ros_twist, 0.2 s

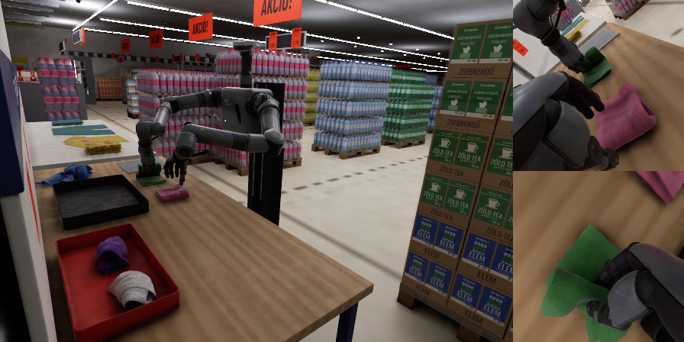R 549 -162 73, -6 -68 -73, 5 73 -68, 8, tips 17 37 122, 25 61 124, 6 63 123, -14 58 121. L 537 211 119, -1 -17 -99, 0 99 -17, 55, tips 17 -11 123, 27 -82 125, 6 -83 125, -16 -83 121. Base. Camera 1007 1384 537, -58 -76 -29, -80 59 4

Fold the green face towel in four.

right_twist: {linear: {x: -0.001, y: 0.041, z: -0.022}, angular: {x: -0.20, y: 0.01, z: 0.00}}
right_gripper: {position: 0.000}
right_thumb: {thumb_x: 0.000, thumb_y: 0.000, thumb_z: 0.000}
right_index: {index_x: 0.000, index_y: 0.000, index_z: 0.000}
right_middle: {middle_x: 0.000, middle_y: 0.000, middle_z: 0.000}
right_ring: {ring_x: 0.000, ring_y: 0.000, ring_z: 0.000}
left_twist: {linear: {x: 0.000, y: 0.000, z: 0.000}, angular: {x: 0.00, y: 0.00, z: 0.00}}
left_gripper: {position: 0.055}
left_thumb: {thumb_x: 0.000, thumb_y: 0.000, thumb_z: 0.000}
left_index: {index_x: 0.000, index_y: 0.000, index_z: 0.000}
left_middle: {middle_x: 0.000, middle_y: 0.000, middle_z: 0.000}
left_ring: {ring_x: 0.000, ring_y: 0.000, ring_z: 0.000}
cmd_vel: {linear: {x: 0.000, y: 0.000}, angular: {z: 0.00}}
